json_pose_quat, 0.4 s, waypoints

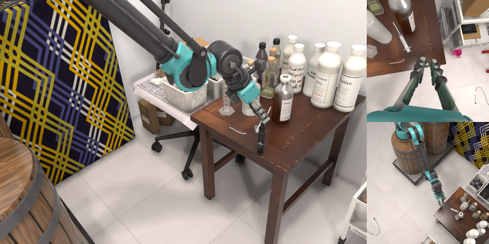R 487 764 153, 17 47 -87, 94 -35 0, 15. Camera 931 114 727, -63 49 -60, 66 74 -9
{"arm": {"position": [0.487, 0.764, 0.153], "rotation": [0.147, -0.793, -0.553, -0.210], "gripper": 0.015}}

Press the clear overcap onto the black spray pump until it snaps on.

{"arm": {"position": [0.487, 0.763, 0.148], "rotation": [0.144, -0.791, -0.556, -0.212], "gripper": 0.009}}
